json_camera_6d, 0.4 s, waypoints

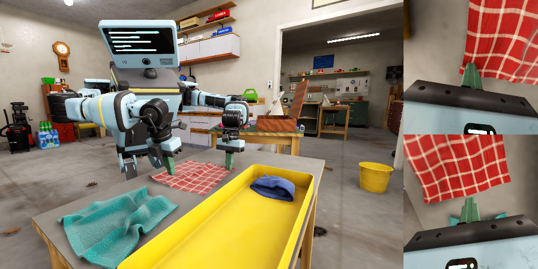R -102 122 645, 18 91 37, 80 8 -59, 0. L 117 140 821, -4 100 9, -81 -9 58, 0. Base. Camera 302, -2 -98 -18
{"right": {"position": [-0.102, 0.122, 0.645], "rotation": [0.566, -0.407, 0.717, 0.805, 0.084, -0.588], "gripper": 0.000}, "left": {"position": [0.117, 0.140, 0.821], "rotation": [-0.586, 0.049, -0.809, -0.809, -0.087, 0.581], "gripper": 0.000}, "base": [0.000, 0.000, 0.000]}

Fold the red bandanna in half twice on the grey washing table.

{"right": {"position": [-0.102, 0.122, 0.645], "rotation": [0.567, -0.408, 0.716, 0.805, 0.089, -0.587], "gripper": 0.000}, "left": {"position": [0.119, 0.142, 0.820], "rotation": [-0.586, 0.051, -0.808, -0.809, -0.089, 0.581], "gripper": 0.000}, "base": [0.000, 0.000, 0.000]}
